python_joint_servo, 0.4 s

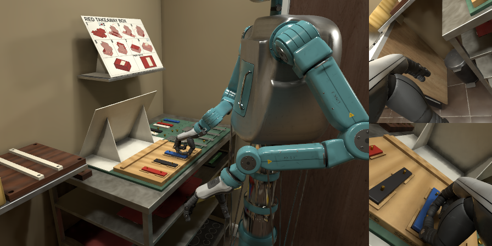R joints 12 19 -65 102 -25 -86 99, 346 -87 903, 14 9 -99, 87 -49 8, 0, tips 18 37 106, 20 52 108, 6 44 70. L joints -34 29 2 118 15 -44 17, 270 330 904, 0 0 -100, -100 0 0, 96, tips 15 12 123, 21 -106 124, 4 -106 125. Torso joints 500. Base. Camera 347 1008 1432, -1 -95 -32, -100 1 0
right.servo_j([0.207, 0.333, -1.129, 1.786, -0.430, -1.493, 1.720])
right.gripper.move(0.000)
right.move_thumb(0.018, 0.037, 0.106)
right.move_index(0.020, 0.052, 0.108)
right.move_middle(0.006, 0.044, 0.070)
left.servo_j([-0.601, 0.514, 0.036, 2.065, 0.259, -0.776, 0.298])
left.gripper.move(0.096)
left.move_thumb(0.015, 0.012, 0.123)
left.move_index(0.021, -0.106, 0.124)
left.move_middle(0.004, -0.106, 0.125)
torso.move(0.500)
base.move(0.000, 0.000, 0.000)

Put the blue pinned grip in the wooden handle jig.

right.servo_j([0.256, 0.257, -1.135, 1.759, -0.415, -1.655, 1.599])
right.move_thumb(0.018, 0.040, 0.105)
right.move_index(0.019, 0.049, 0.106)
right.move_middle(0.006, 0.044, 0.066)
